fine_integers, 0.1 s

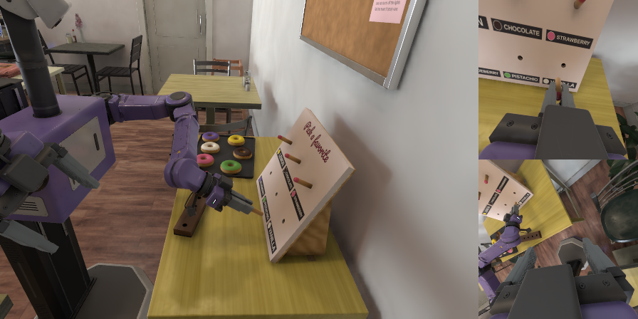R 340 -395 372, 36 31 -88, -20 -89 -40, 94. L 612 -72 140, 85 8 -52, 9 -100 -1, 12. Camera 594 -702 658, -2 87 -50, 100 5 5
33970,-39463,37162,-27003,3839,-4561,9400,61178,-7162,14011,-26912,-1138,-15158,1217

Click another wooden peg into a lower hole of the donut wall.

33965,-39423,37185,-26998,3833,-4563,9400,63515,-8286,13693,-26193,-1198,-16480,46
